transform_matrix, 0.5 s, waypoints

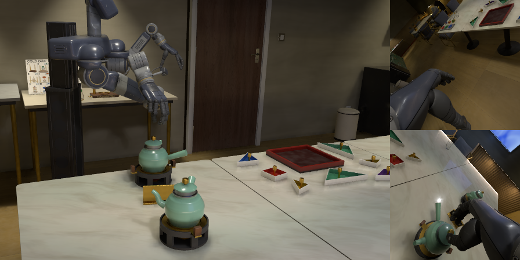R 364 -364 237, 0 -3 -100, 67 -74 3, 27, tips 15 25 124, 24 67 125, 6 67 125, -10 41 59, -22 40 54. L 334 490 334, 0 0 -100, -100 0 0, 96, tips 15 12 123, 21 -106 124, 4 -106 125, -13 -107 122, -28 -104 102. Base. Camera 533 -1777 606, -2 96 -27, 100 3 3
right matrix: 0.745 0.667 0.003 0.364 0.666 -0.745 -0.032 -0.364 -0.019 0.026 -0.999 0.237; gripper: 0.027; thumb: 0.015 0.025 0.124; index: 0.024 0.067 0.125; middle: 0.006 0.067 0.125; ring: -0.010 0.041 0.059; little: -0.022 0.040 0.054
left matrix: 0.000 -1.000 -0.002 0.334 -1.000 0.000 -0.001 0.490 0.001 0.002 -1.000 0.334; gripper: 0.096; thumb: 0.015 0.012 0.123; index: 0.021 -0.106 0.124; middle: 0.004 -0.106 0.125; ring: -0.013 -0.107 0.122; little: -0.028 -0.104 0.102
base: 0.000 0.000 0.000

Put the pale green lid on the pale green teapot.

right matrix: 0.745 0.667 0.002 0.402 0.667 -0.745 -0.031 -0.279 -0.020 0.024 -1.000 0.254; gripper: 0.028; index: 0.024 0.068 0.125; middle: 0.006 0.068 0.125; ring: -0.010 0.041 0.064; little: -0.021 0.039 0.059
left matrix: -0.001 -1.000 -0.002 0.334 -1.000 0.001 -0.002 0.490 0.002 0.002 -1.000 0.334
